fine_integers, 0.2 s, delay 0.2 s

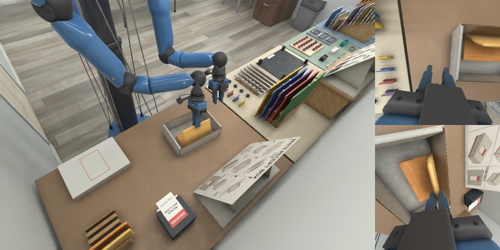R 510 62 125, 37 -31 -88, 87 -22 44, 10. L 486 262 132, 28 -11 -95, -36 -93 0, 28. Base. Camera 833 -425 914, -36 46 -81, 72 69 7
50980,6172,12537,21261,15760,1595,1043,48556,26193,13177,29954,-5582,4665,2775,0,0,0

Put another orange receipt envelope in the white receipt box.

50323,6308,8431,22294,16958,45,7546,48518,26182,13197,29952,-5583,4672,2775,-7,7,3
